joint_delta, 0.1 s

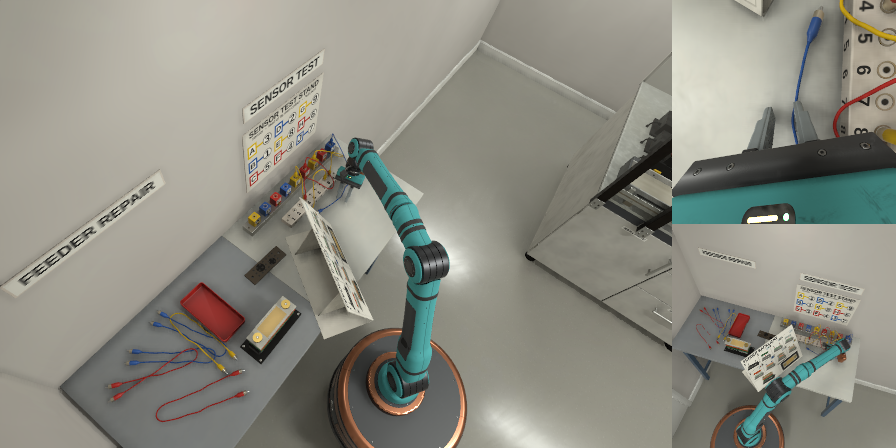R joints 32 21 82 19 99 41, 714 -327 17, -14 47 -87, 96 28 0, 27. Camera 302 538 1339, 22 -48 -85, -77 -62 15

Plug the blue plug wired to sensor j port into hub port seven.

R498496507508491519500
